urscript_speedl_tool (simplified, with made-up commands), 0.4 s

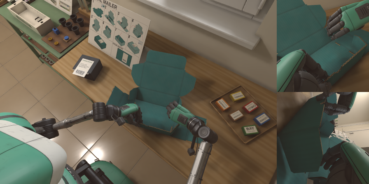R 103 824 370, 7 73 69, -92 -23 33, 28, tips 15 24 124, 21 67 125, 4 67 125, -13 67 122, -28 69 109. L -69 815 318, 34 90 -28, -64 1 -77, 0, tips 16 -33 124, 21 -47 125, 5 -43 122, -12 -44 120, -28 -49 109. Base. Camera 870, -8 86 51, 100 9 0

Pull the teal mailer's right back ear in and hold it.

right: speedl(in_tool([0.000, 0.000, 0.000, 0.00, 0.00, 0.00]), a=5)
right: rq_move(208)
right: set_thumb([0.000, 0.015, 0.000])
right: set_index([0.000, -0.010, 0.000])
right: set_middle([0.000, -0.013, 0.000])
right: set_ring([0.000, -0.015, 0.000])
right: set_little([0.000, -0.014, 0.002])
left: speedl(in_tool([0.000, 0.000, 0.000, 0.00, 0.00, 0.00]), a=5)
left: rq_move(255)
left: set_thumb([0.003, 0.000, 0.000])
left: set_index([0.001, 0.003, -0.003])
left: set_middle([0.000, 0.000, 0.000])
left: set_ring([0.000, 0.000, 0.000])
left: set_little([0.000, 0.000, 0.000])
set_base([0.000, 0.000, 0.000])
